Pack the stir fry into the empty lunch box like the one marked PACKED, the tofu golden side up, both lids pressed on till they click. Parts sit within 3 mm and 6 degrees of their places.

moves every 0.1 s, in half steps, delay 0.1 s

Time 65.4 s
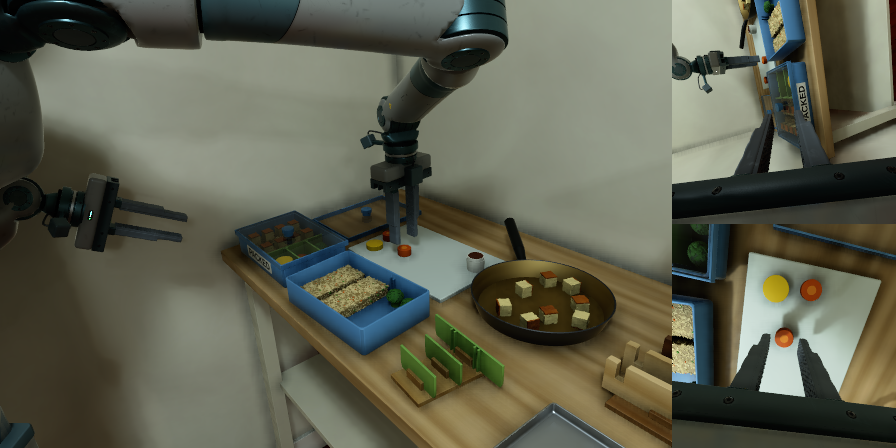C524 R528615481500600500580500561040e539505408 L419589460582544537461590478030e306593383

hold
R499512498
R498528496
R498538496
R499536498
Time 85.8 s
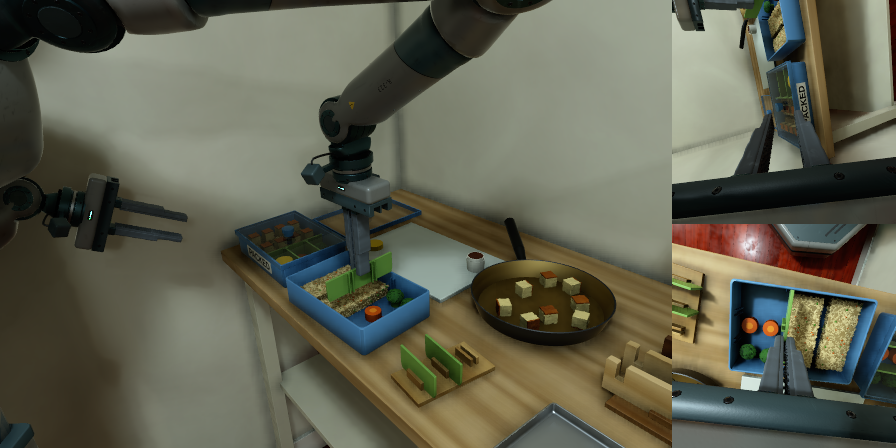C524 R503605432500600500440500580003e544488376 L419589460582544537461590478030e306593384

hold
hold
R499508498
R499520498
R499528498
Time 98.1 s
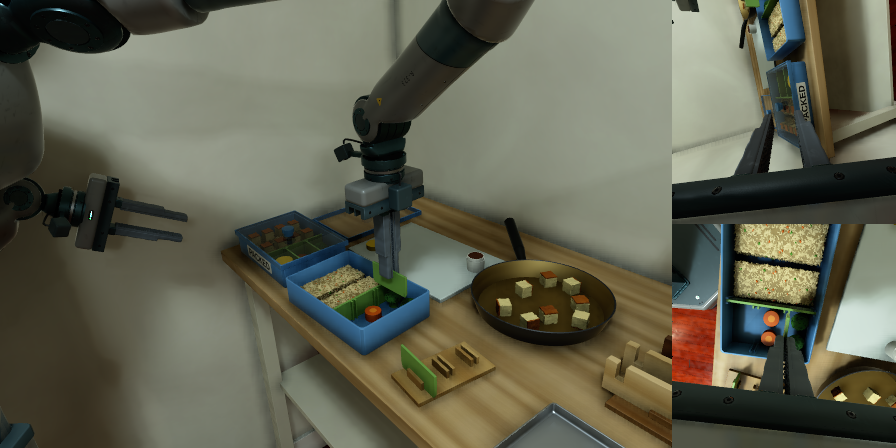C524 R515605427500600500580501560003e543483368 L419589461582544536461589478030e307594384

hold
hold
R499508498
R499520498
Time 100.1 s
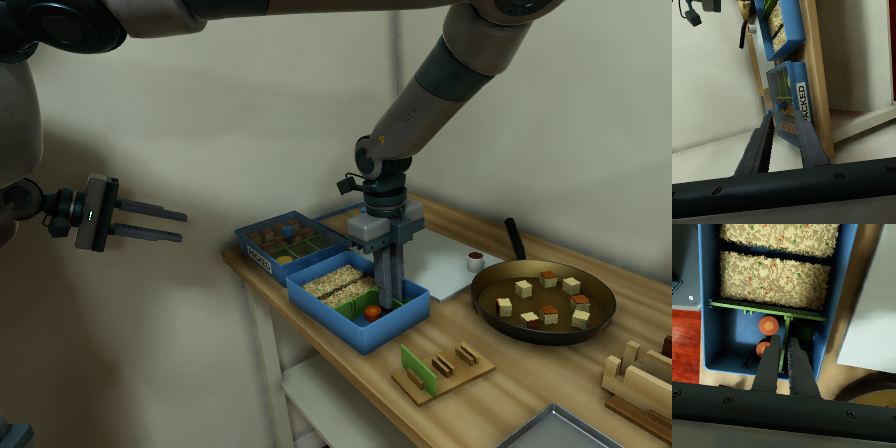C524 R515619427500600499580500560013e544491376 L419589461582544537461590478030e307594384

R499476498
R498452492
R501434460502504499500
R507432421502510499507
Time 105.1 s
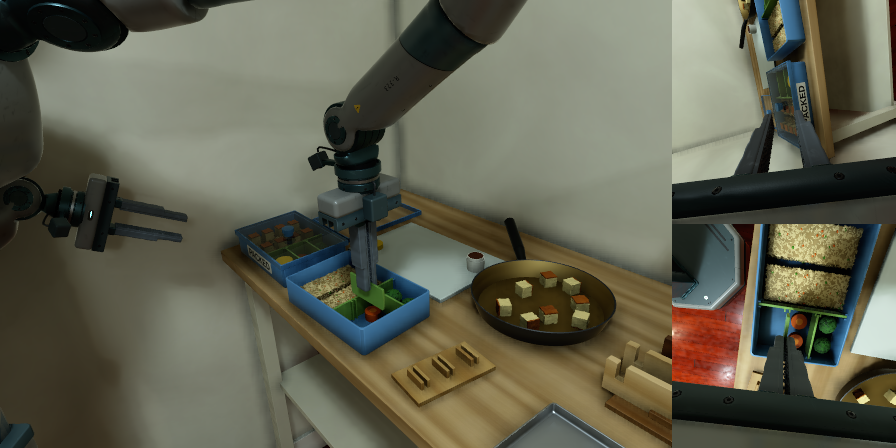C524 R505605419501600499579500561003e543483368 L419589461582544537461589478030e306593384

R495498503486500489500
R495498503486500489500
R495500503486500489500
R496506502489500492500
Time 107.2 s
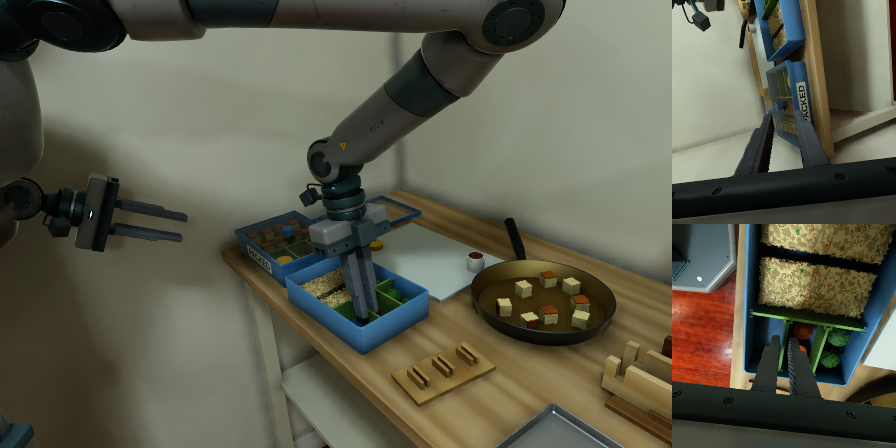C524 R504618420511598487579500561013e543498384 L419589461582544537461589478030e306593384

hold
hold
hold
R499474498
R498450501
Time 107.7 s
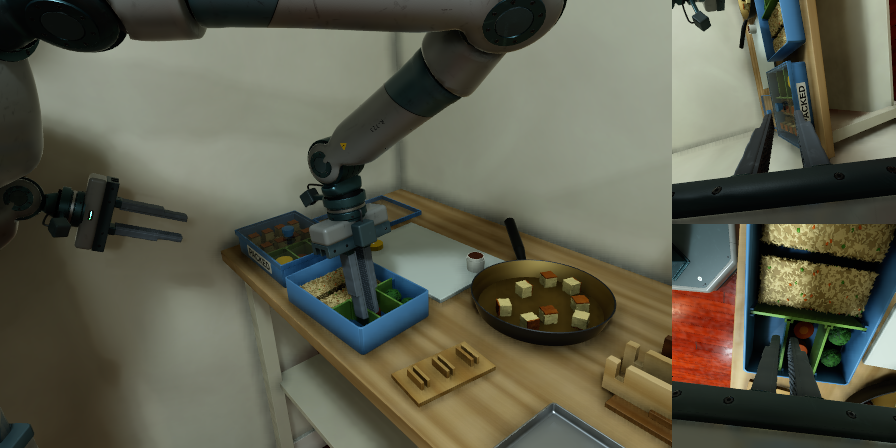C524 R504618420511598486579500561013e543498383 L419589461582544537461589478030e306593384

R500422518500504500500
R502414541503510501536
R507438579504518503500
R512472612506524504500
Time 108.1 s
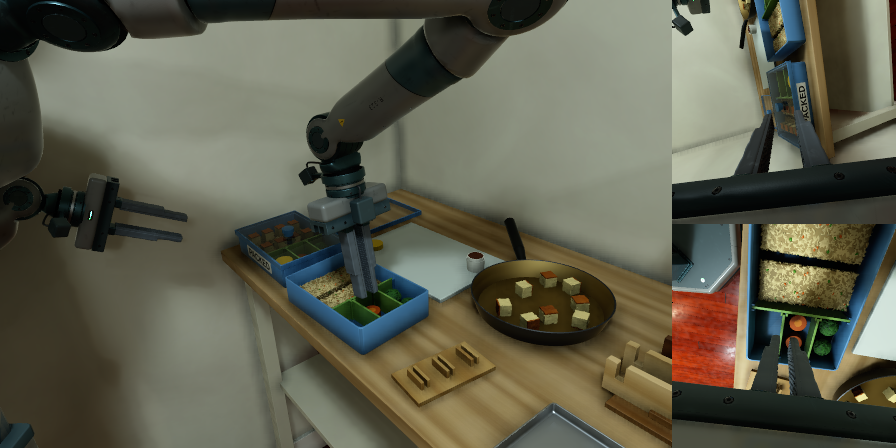C524 R504607423510599487581500559024e544493380 L419589460582544537461590478030e306593384

R514502635507528505500
R516514643509530505500
R514520644511530504500e488544581
R514520644511530504500e484538587
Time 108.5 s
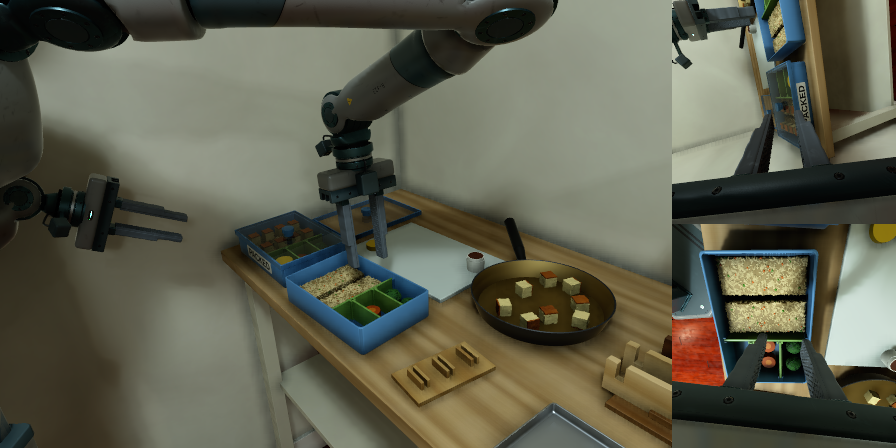C524 R507605444505599489589500546049e543498389 L419589461582545537461589478030e306593384

R514520644512530503500e480538587
R517520645512530501500
R515522642512530501500
R514524635512528501500
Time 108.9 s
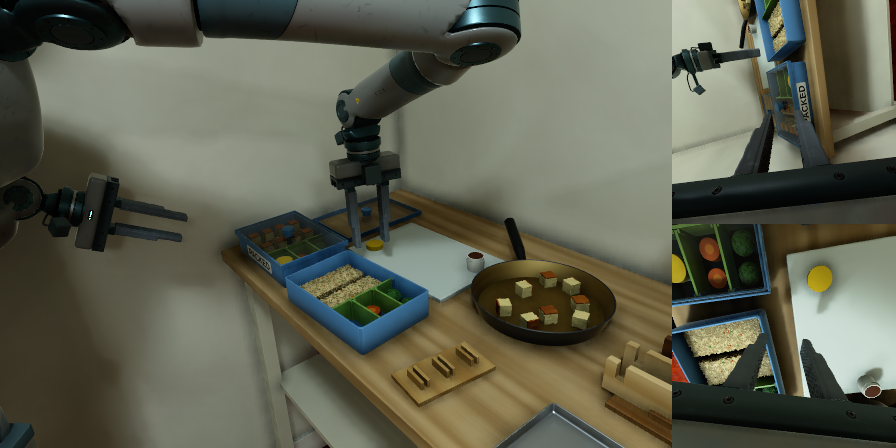C524 R510609470501600494596501528049e540505404 L419589461582544537461589478030e306593383

R511530606509522500500
R508534572506516499500
R504526536
hold
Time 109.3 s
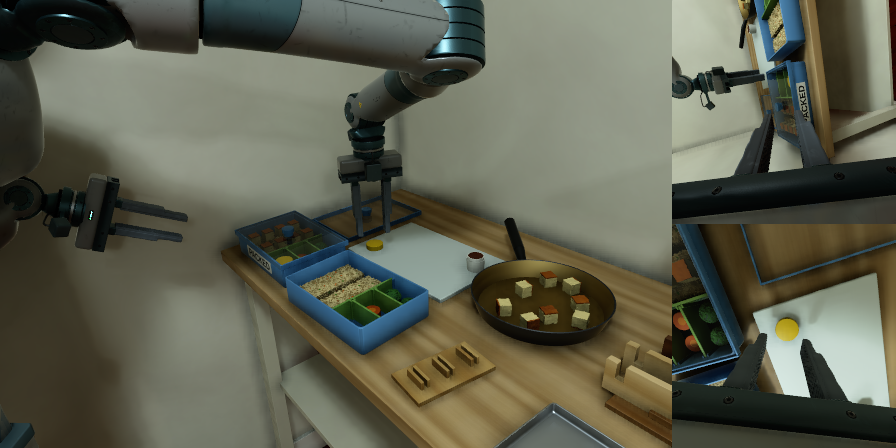C524 R512615491499600498599501514049e535512417 L419589461582545537461589478030e306593383

hold
hold
R499498498502500499500
hold
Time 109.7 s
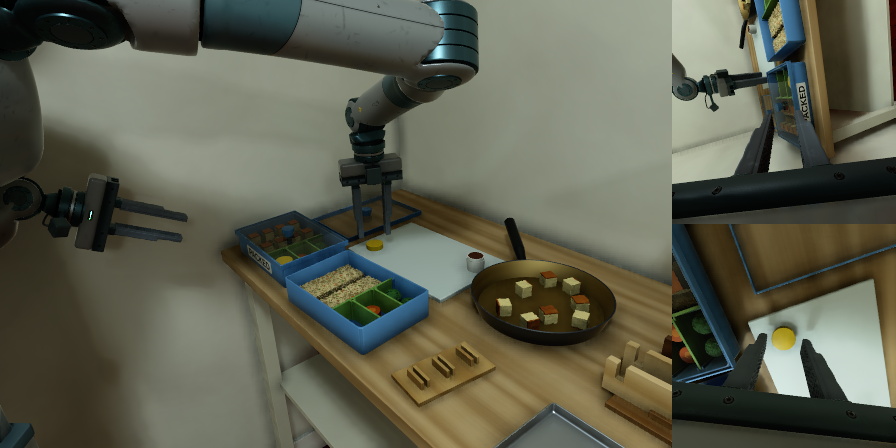C524 R512616492500600499599500512049e534513419 L419589460582544537461590478030e306593383

hold
R496512497
R496526497
R496536497
R497534499
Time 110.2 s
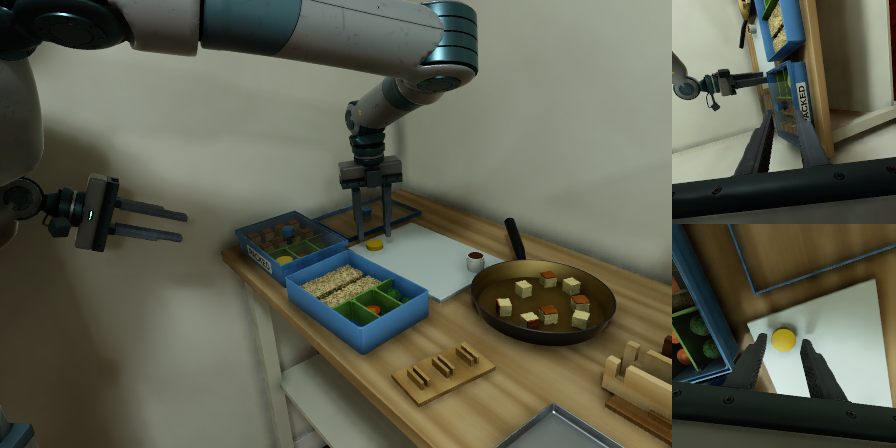C524 R512619492500600500599500512049e533514419 L419589461582544537461589478030e306593383

R497522499
hold
R499500498
hold
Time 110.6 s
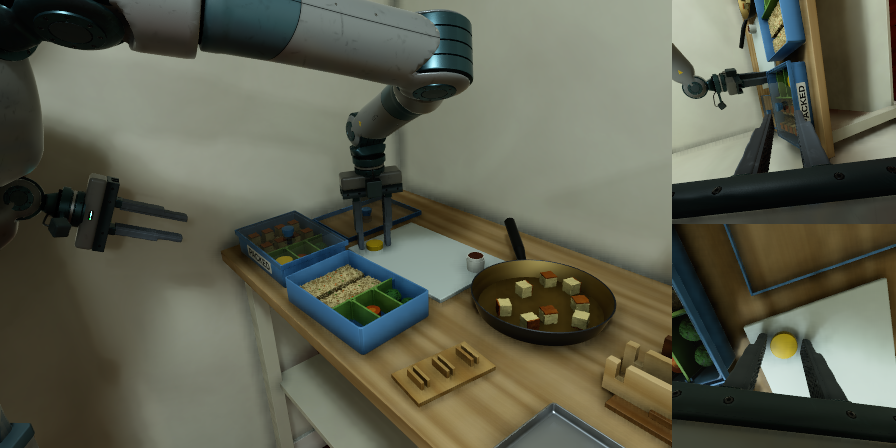C524 R512624492500600500599500512049e532516420 L419589461582544537461589478030e306593383

R499498498500500500492
hold
R497498499500500500492
R497496499500500500492
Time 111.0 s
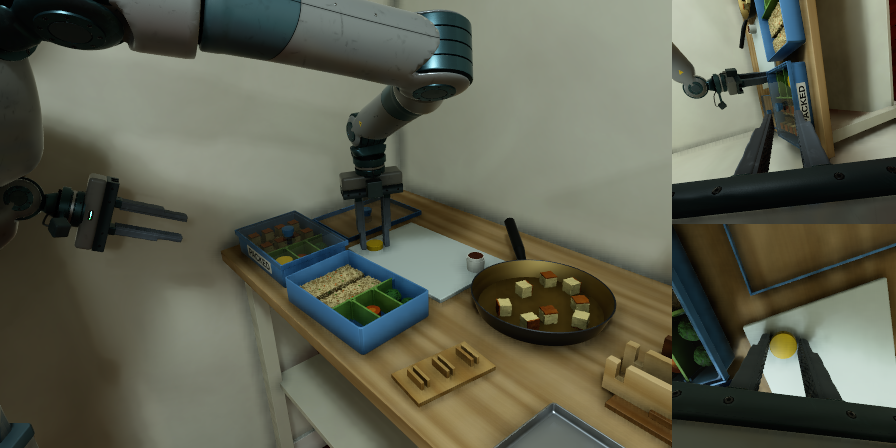C524 R513624492500600500599500512038e532517420 L419589461582544537461589478030e306593383

R497496499500500500492
hold
R497498499502500499492
hold
R498498496
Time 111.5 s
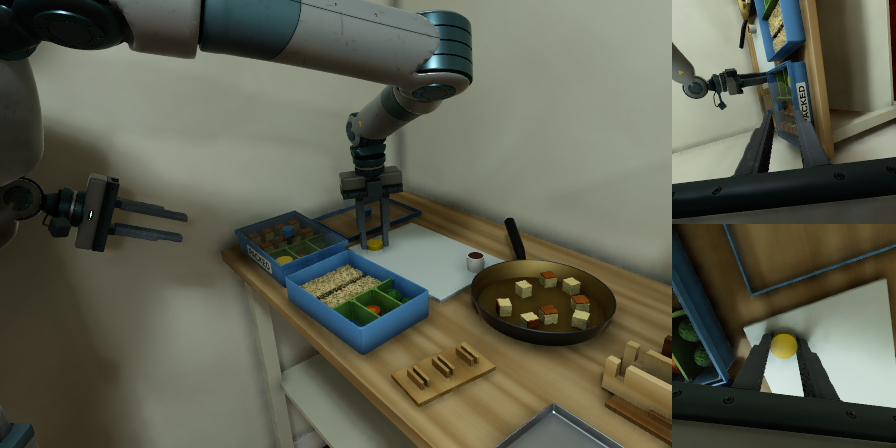C524 R512624493500600500599500512038e532517420 L419589461582544537461589478030e306593383

hold
hold
hold
R501478497
R507460492500502500500
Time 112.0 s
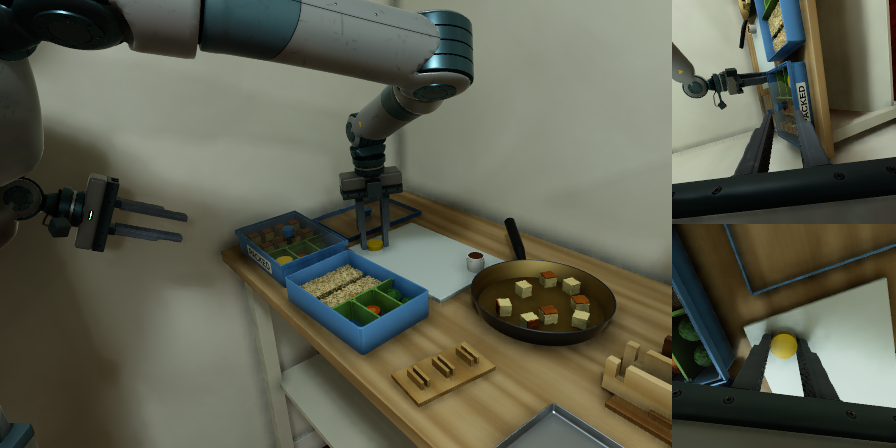C524 R512624492500600500599500512038e532516420 L419589461582544537461589478030e306593383

R531448476500510500500
R557452457498520501500
R582462440500528500500
R596470432500530500500
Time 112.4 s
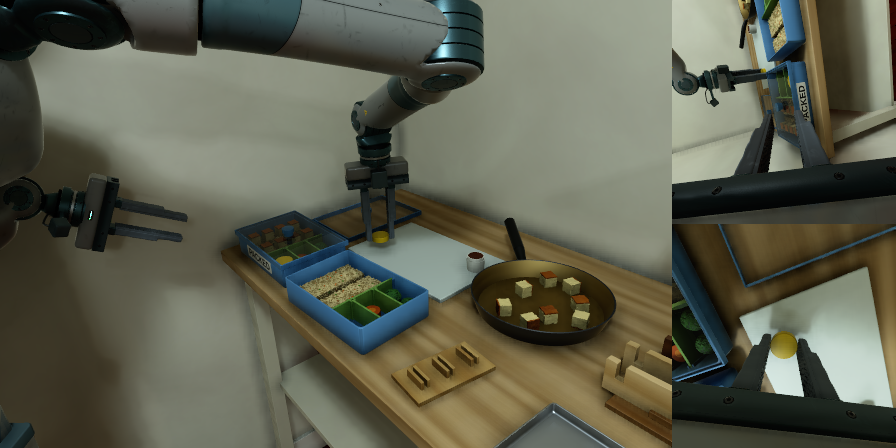C524 R517617489500600500600500507038e535512414 L419589461582544536461590478030e306593383

R602474426500532500500
R605474427500532500500
R604474426500534500500
R604474426499534498500
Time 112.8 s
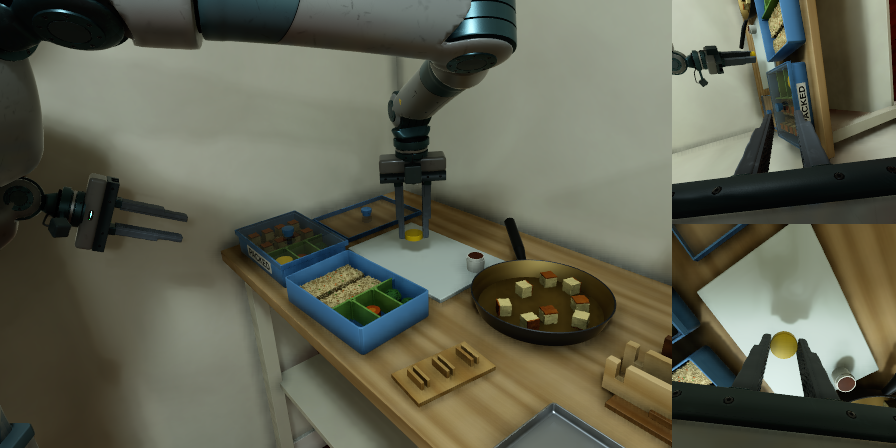C524 R535612477500600500599500488038e540505402 L419589460582544536461590478030e306593383

R600476427499532498500
R594482433499530498500
R576496446500524500500
R553510463502516499500
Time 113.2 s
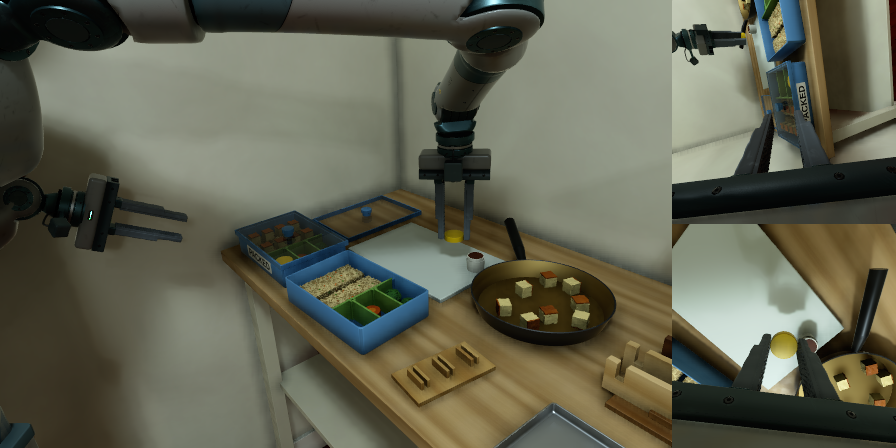C524 R553609464500600500595500468038e543499391 L419589461582544536461590478030e306593383

R528512480
R509506491499504498500
R500500496499502498500
R496498497
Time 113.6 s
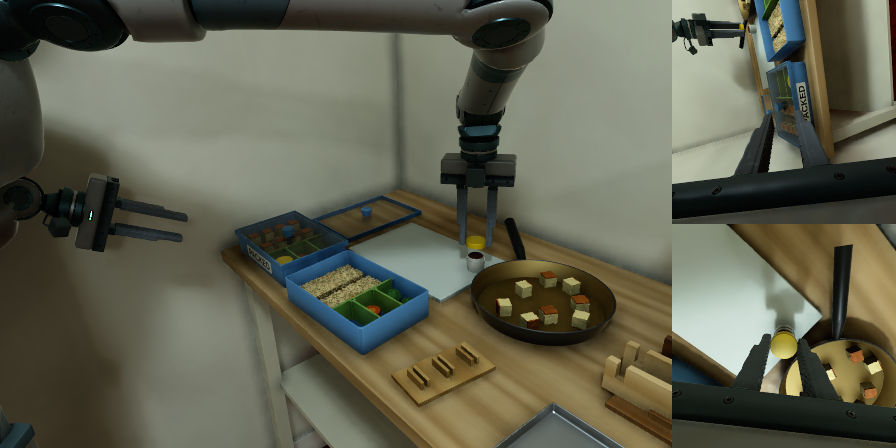C524 R561610460500600500592500462038e543498389 L419589461582544536461589478030e306593384

hold
hold
hold
R499514498
R499530498
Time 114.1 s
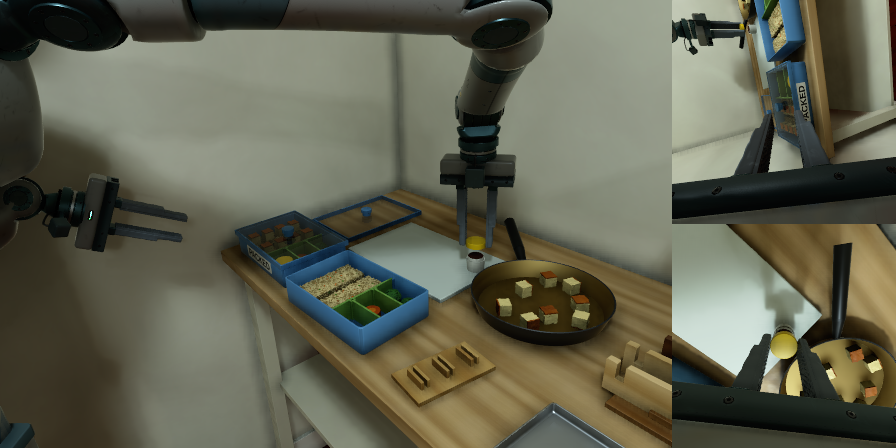C524 R560610460501600500592499461038e543498389 L419589461582544537461589478030e306593384

R499540498
R497534499
R497520499
hold
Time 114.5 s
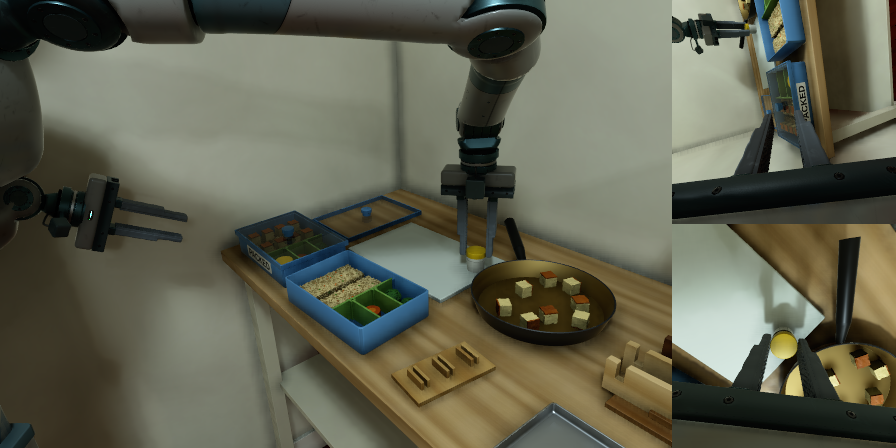C524 R561617460501600500592499461038e543501391 L419589461582545536461589478030e306593383

hold
hold
hold
R499498498501500502510
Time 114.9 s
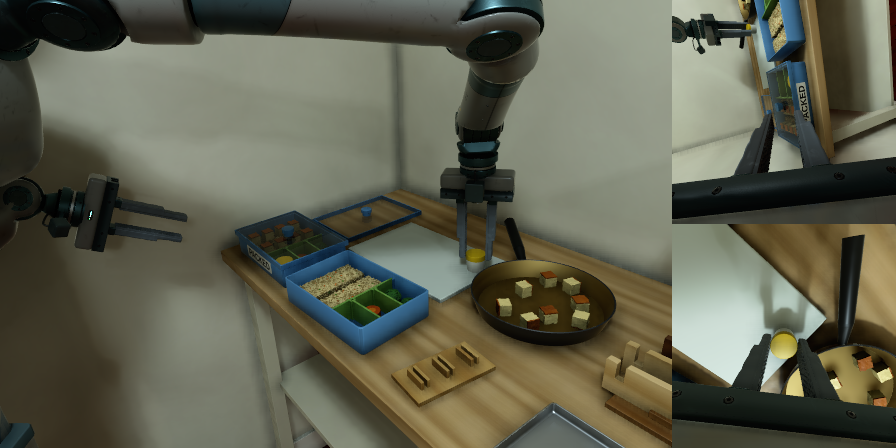C524 R561618460501600500592499461038e542501392 L419589461582544537461590478030e306593383

R499498498501500502508
hold
hold
R497488499
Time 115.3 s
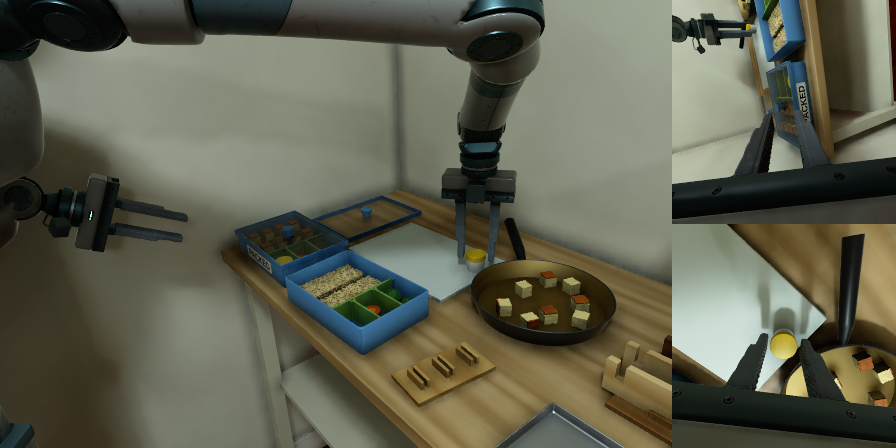C524 R561618460500600500592500461046e542501392 L419589461582544536461589478030e306593383

R497476499
R497470499
hold
hold
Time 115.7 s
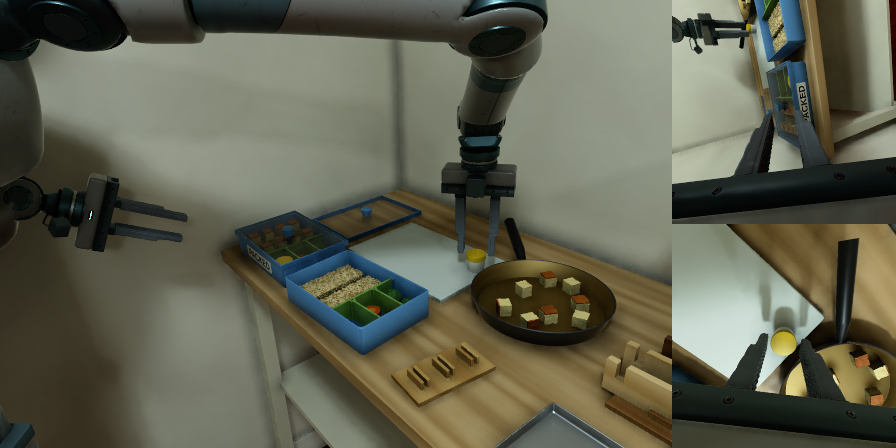C524 R561614460500600500592500461046e543500391 L419589461582544537461590478030e306593383

hold
R499496498500500500492
hold
hold
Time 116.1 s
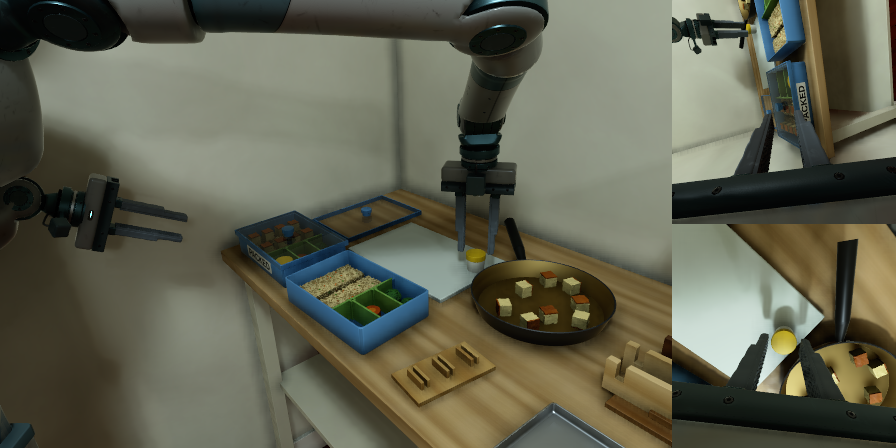C524 R561614460500600500592500461038e543500390 L419589461582544536461589478030e306593383

R497496499500500500492
R497498499
R497498499499500498492
hold
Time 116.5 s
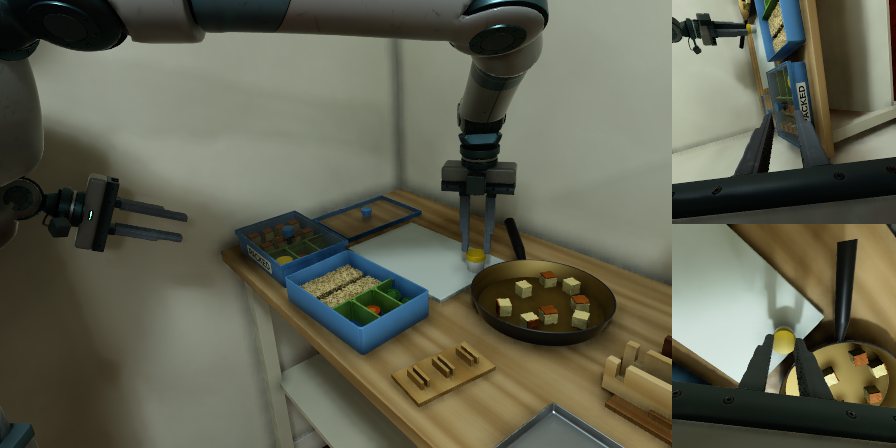C524 R561614460500600500592500461022e543500390 L419589461582544537461590478030e306593383

R497498499502500499492
hold
hold
R498498496500500500500
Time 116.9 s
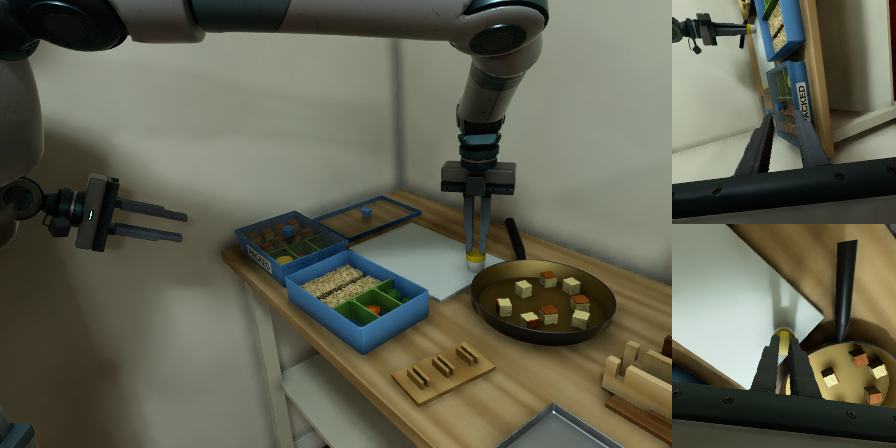C524 R561614460500600501592500461014e543500390 L419589461582544537461589478030e306593383

R498504496
R499512498
R497516499
R497518499
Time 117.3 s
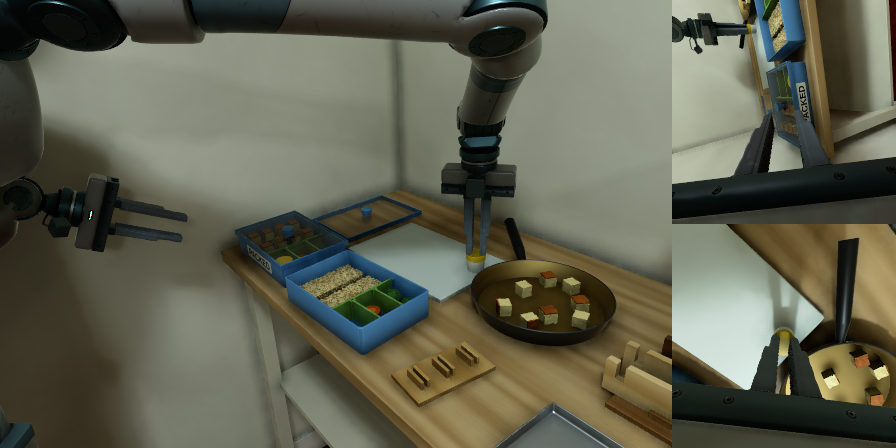C524 R561615460500600501592500461014e543500391 L419589461582544537461590478030e306593383

R496524497
R496530497e497512517
hold
R496530497
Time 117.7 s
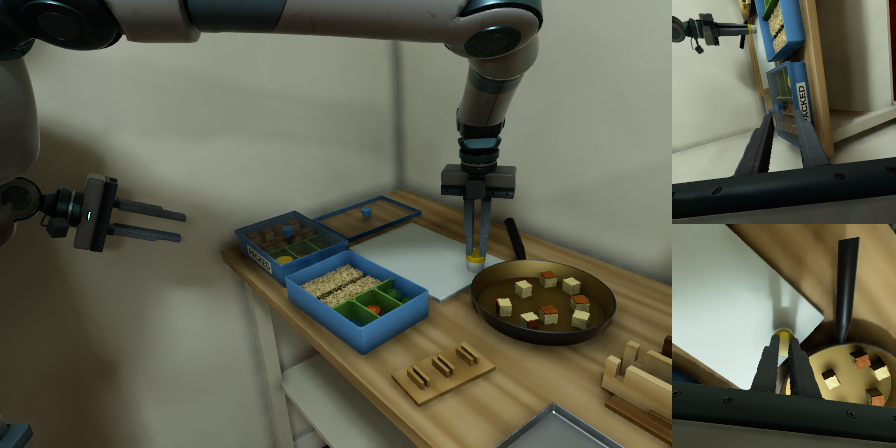C524 R561616460501600501592500461014e543501392 L419589460582544537461590478030e306593384

hold
hold
R496506497
R496488497
R496484497
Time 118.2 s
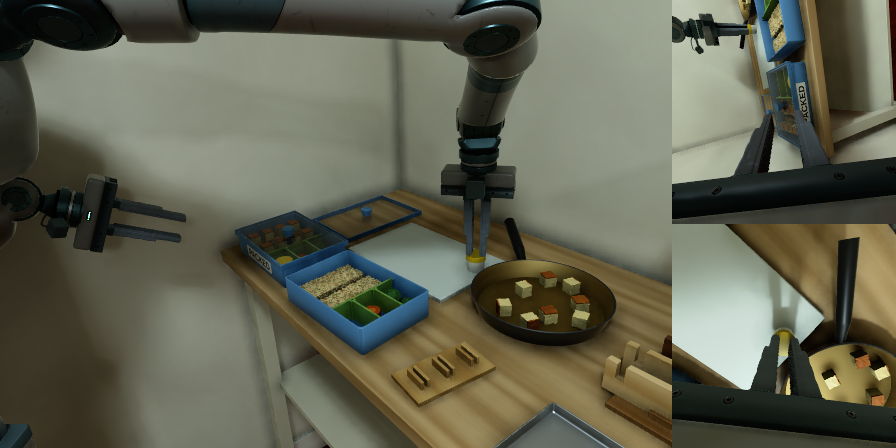C524 R561616460501600501592500461014e543500392 L419589460582544537461590478030e307593384

R496484497500500500533
hold
hold
hold
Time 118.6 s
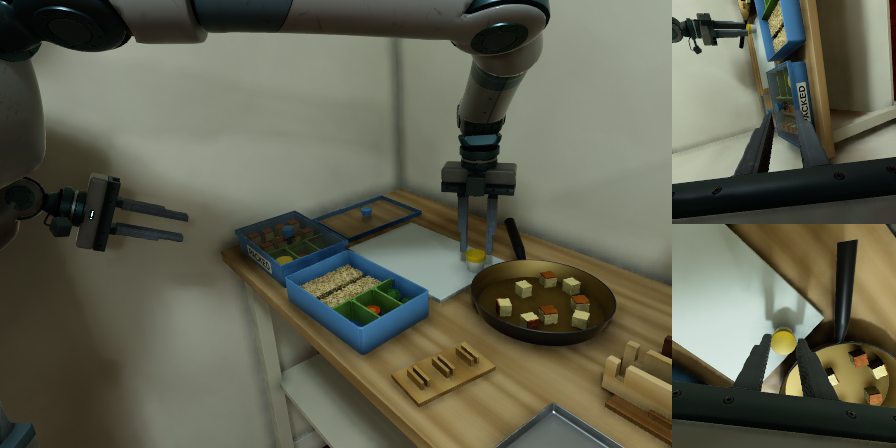C524 R561614460500600500592500461048e543499391 L420589461582544537461589478030e306593384

R500502500
R500514500
R499524498
R496522497
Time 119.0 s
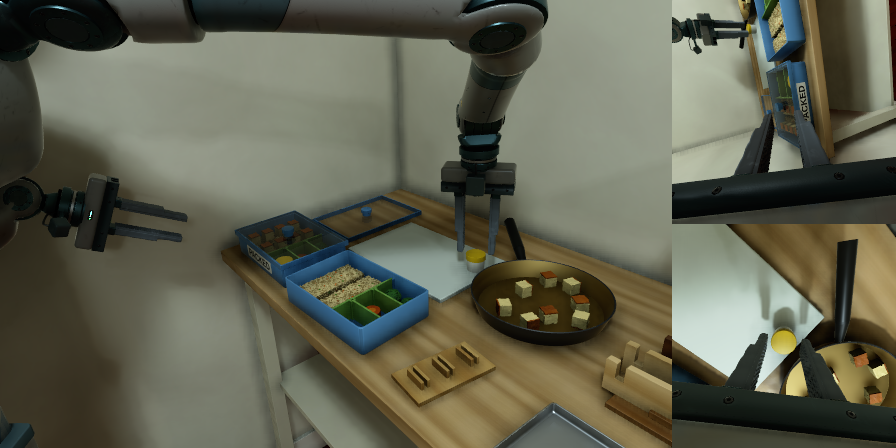C524 R561615460500600500592500461047e543499391 L419589461582544537461589478030e306593384

hold
hold
hold
R499496498500500500492
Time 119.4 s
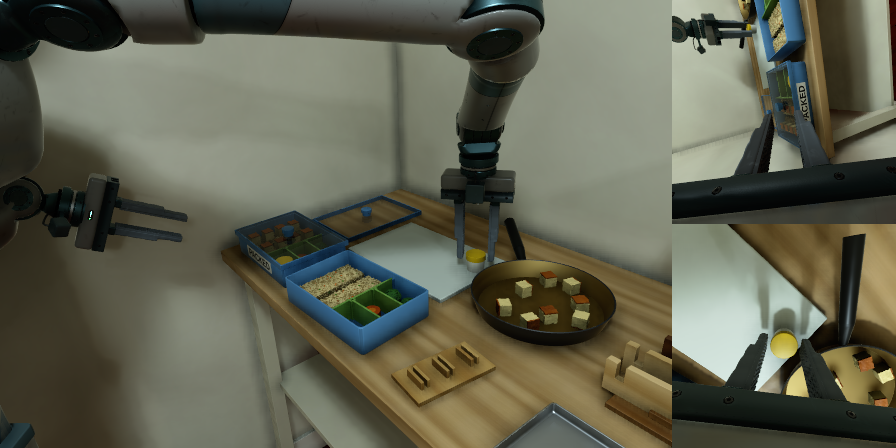C524 R560618460500600500592500461047e542501392 L419589461582544537461590478030e306593383

hold
R499496498500500500492
hold
R497498499502500499492
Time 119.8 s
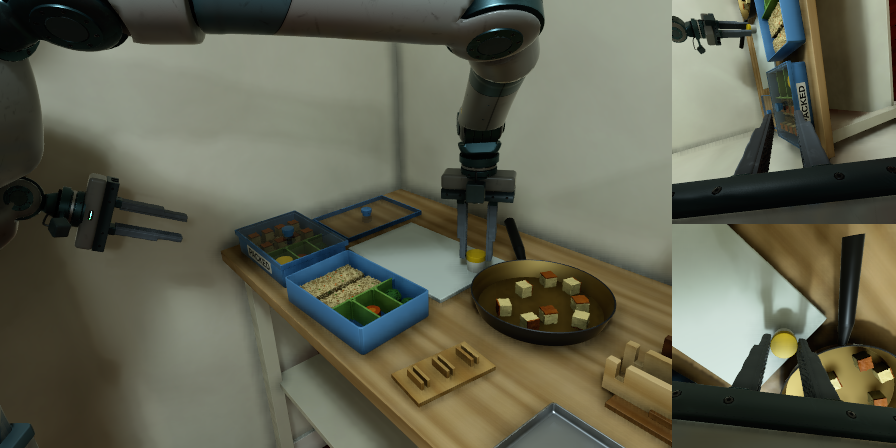C524 R561618460500600500592500461038e542501392 L419589461582544536461589478030e306593383

hold
hold
hold
R496478495
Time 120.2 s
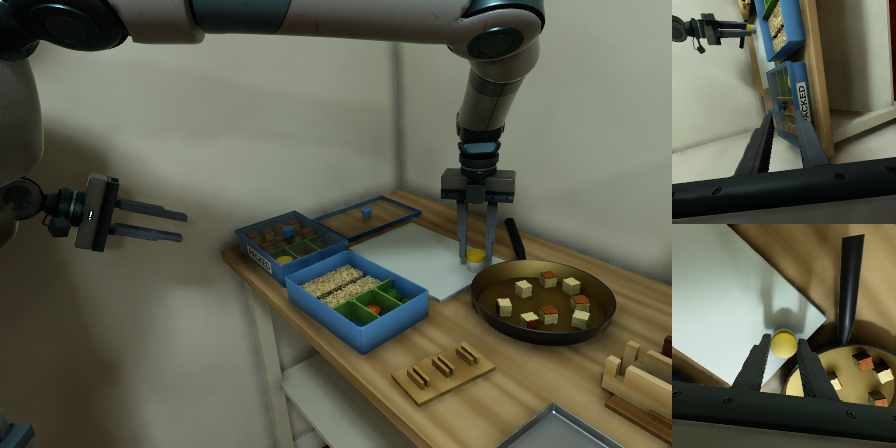C524 R561618460500600501592500461038e543501392 L419589461582544537461590478030e306593383

R486458489500502500500
R459446471500510500500
R427450449500518500500
R401458428500524500500
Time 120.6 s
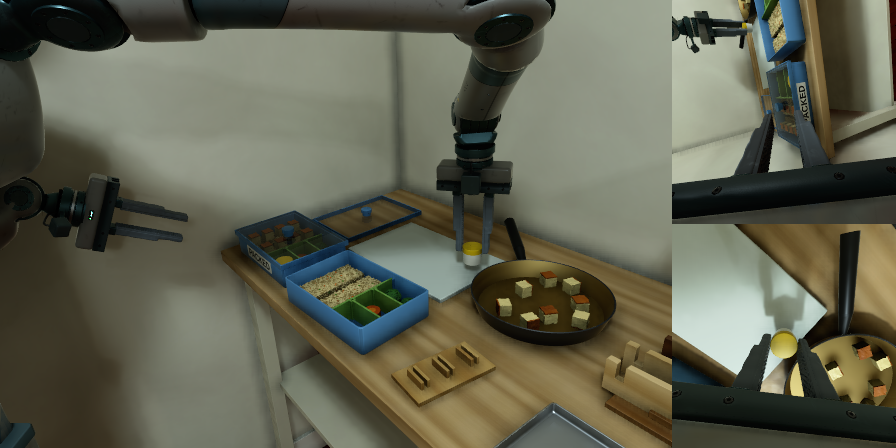C524 R557612457501600501591500458038e543497388 L419589461582544536461589478030e306593384

R389466418498526501500
R383470414499528503500
R381472415499528503500
R381472413499528503500
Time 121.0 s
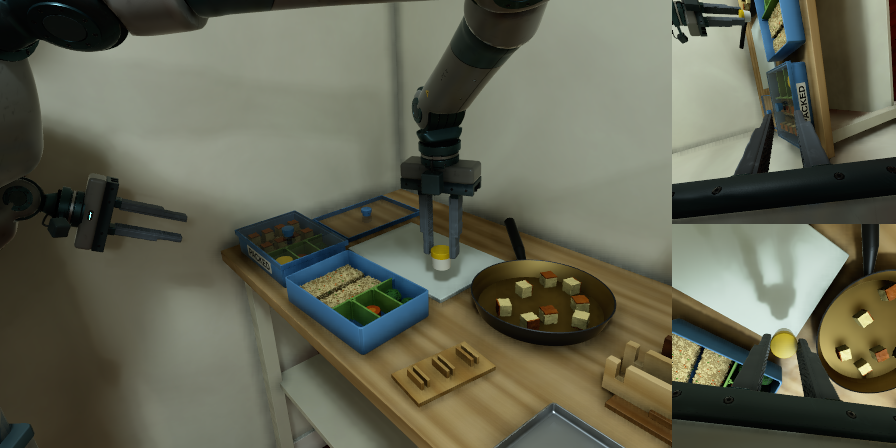C524 R538606443502600501583499444038e544488377 L419589460582544536461590478030e306593384

R381472413499528503500e495468453
R381474413499528503500
R383474414501528502500
R387482417500528500500
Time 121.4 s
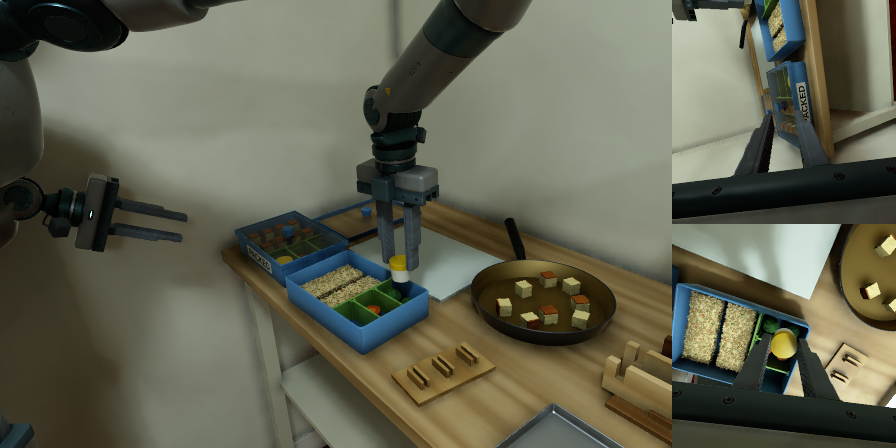C524 R517601429501600501572500431038e543481368 L419589461582544536461590478030e306593384

R395492424498526501500
R421516442498520501500
R450534464499512503500
R476532483
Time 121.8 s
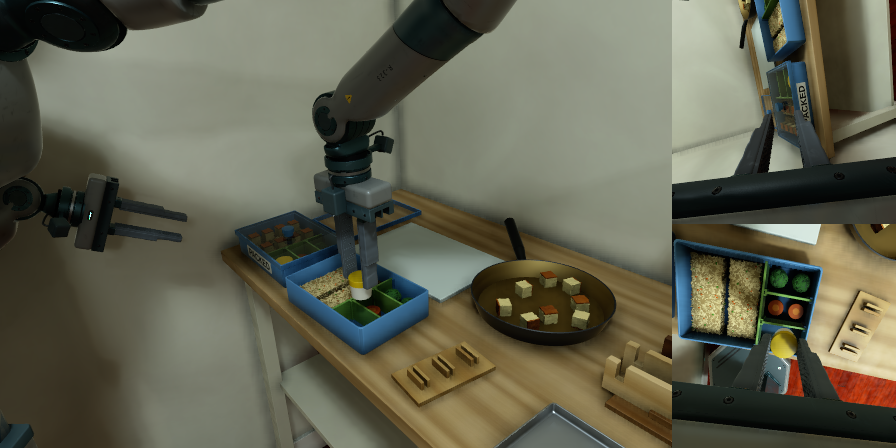C524 R501601416501600500561499421038e543480366 L419589460582544537461590478030e306593384

hold
hold
hold
hold
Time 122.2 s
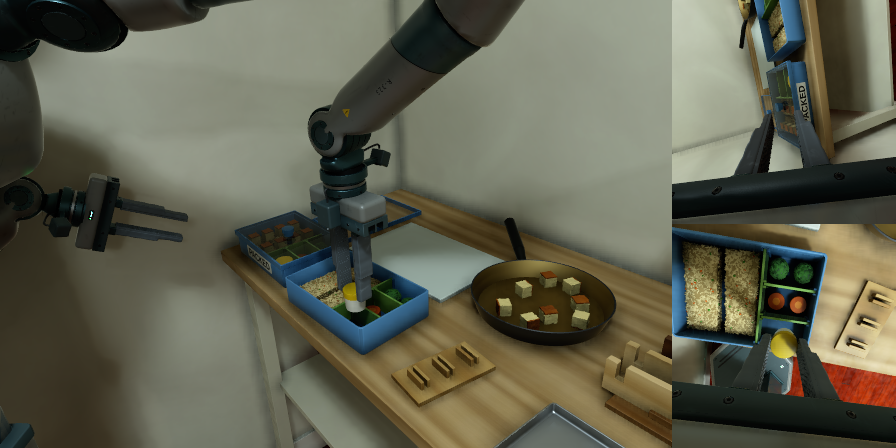C524 R499605415500600500560500420038e543482368 L419589461582544536461589478030e306593384

R498518501
R500540504
R500558504
R499562503
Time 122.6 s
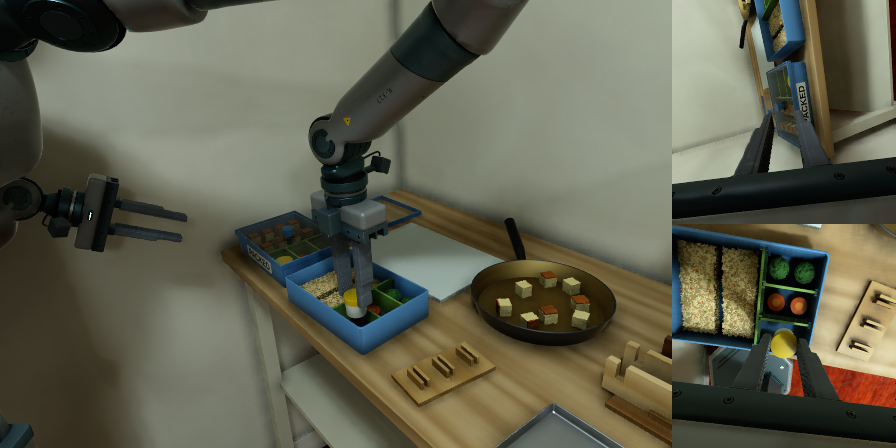C524 R499609416500600500560500420038e543484370 L419589460582544537461589478030e306593384

R497556499
R498544496
R498526496
hold
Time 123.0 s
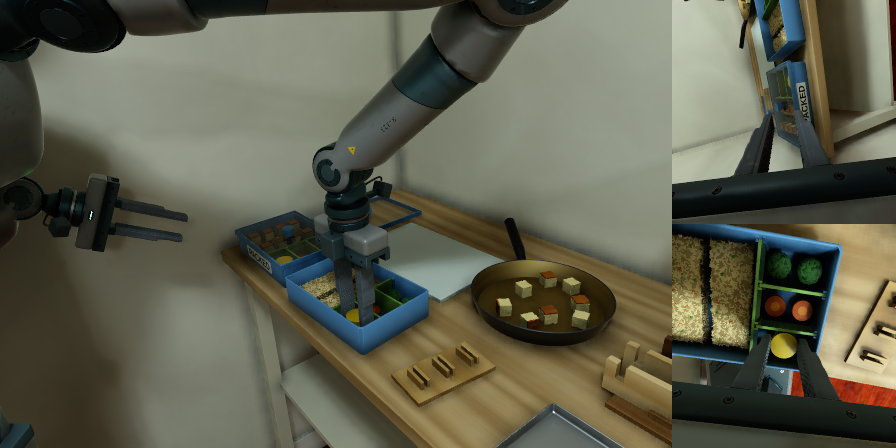C524 R500619416500600500560500420038e544491376 L419589461582544537461589478030e306593384

R497502499
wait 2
R497500499
R497498499
R495498498
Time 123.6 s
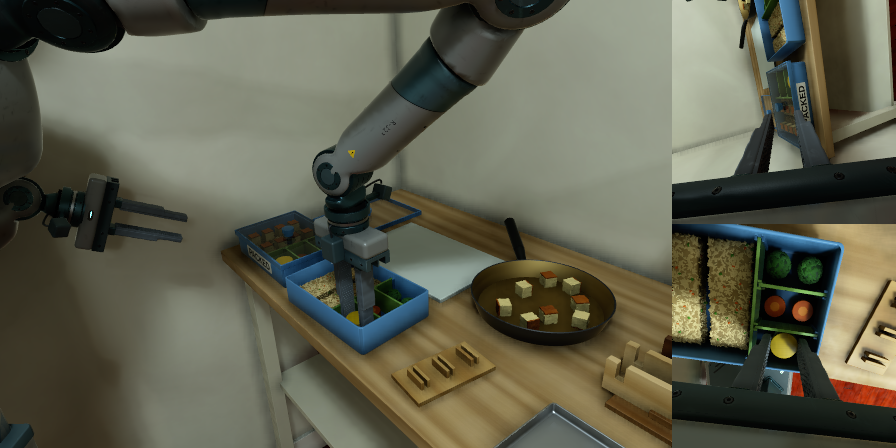C524 R499619416501600500560500420038e544492376 L419589461582544536461589478030e306593384

R492498497
R491500495
R494502496
hold
hold
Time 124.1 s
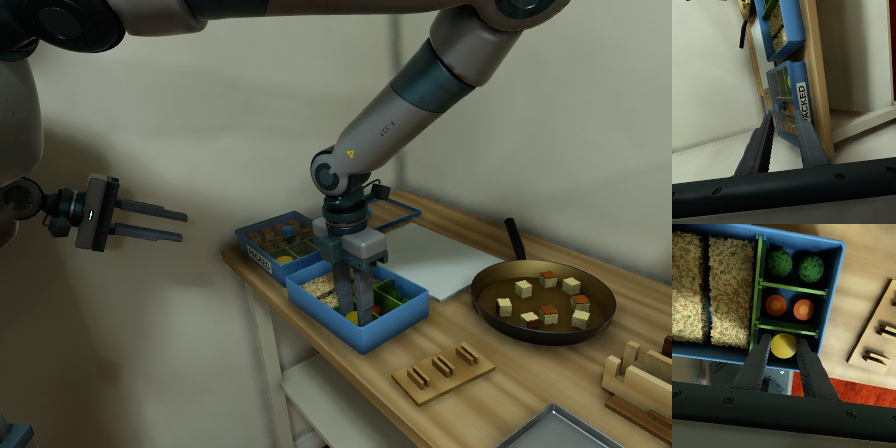C524 R499619416501600501560500420038e544492377 L419589461582544537461590478030e306593384

hold
R496500497
R496498497
R496498495
R495498494
R495500494
R497502495
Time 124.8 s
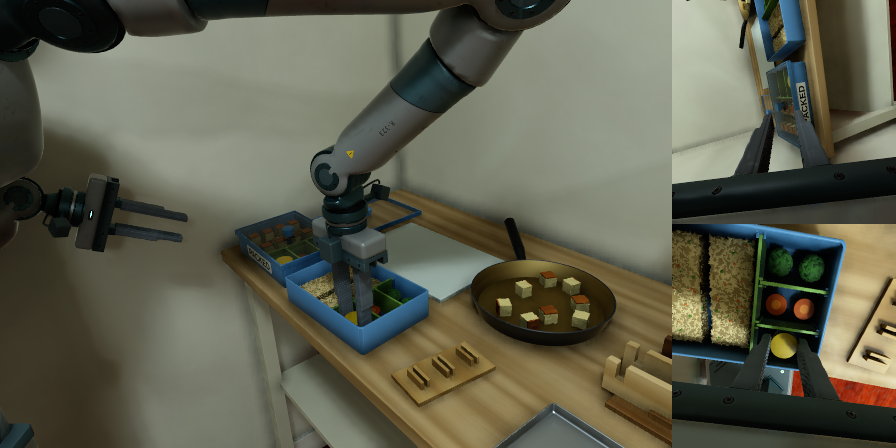C524 R499619416500600500560500420038e544492376 L419589461582544537461589478030e306593384

hold
hold
hold
R498502496500500500510
R498502496500500500509
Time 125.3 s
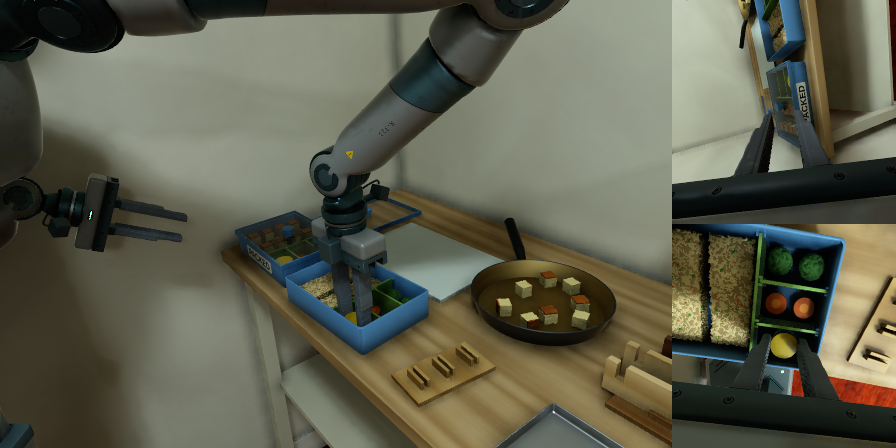C524 R498619415501600501561500420038e544492376 L419589461582544537461590478030e306593384

hold
hold
R497486499
R497464499
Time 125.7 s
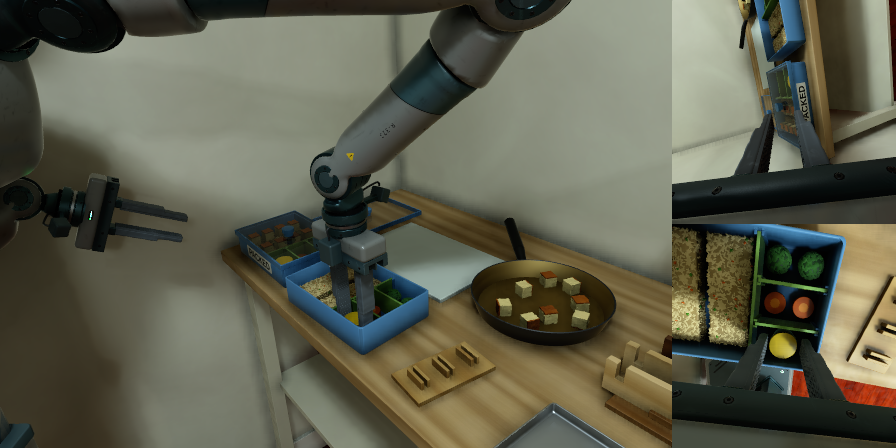C524 R498620415500600500561500420047e544492377 L419589461582544536461589478030e306593384

R507440501501504497500
R523422502504510494500
R548428508509518487492
R578454514513528481500
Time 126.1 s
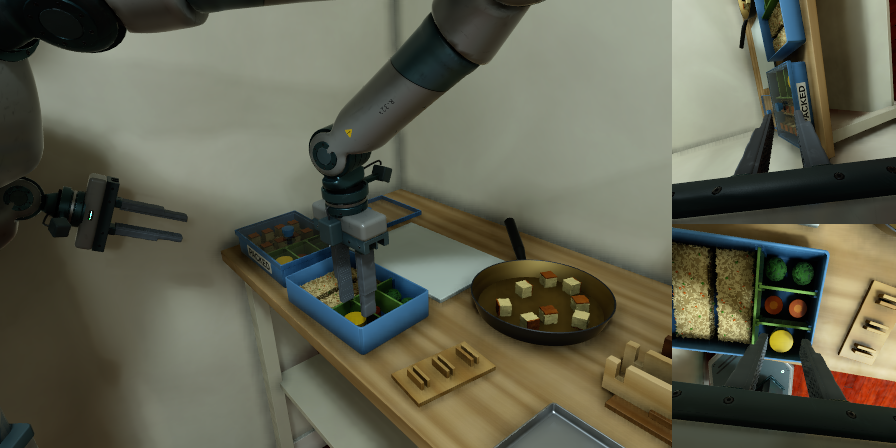C524 R501610416503600502558500418046e544486372 L419589461582544537461590478030e306593384

R602486518516536473492e496484473
R615504518515540471500
R617512517513542467500
R619514516512542465500
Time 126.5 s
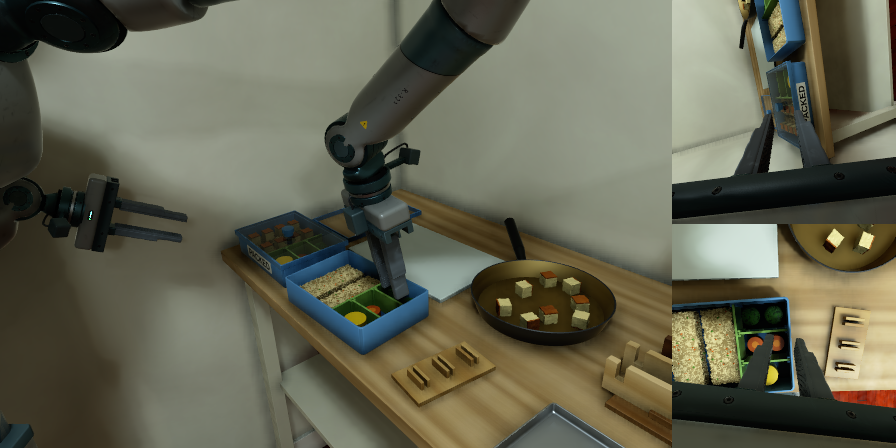C524 R519607419519598508539500408031e543481366 L419589461582544536461589478030e306593384

R616514515511542463500
R617512512509542464500
R614512512505540464500
R612514511503540465500
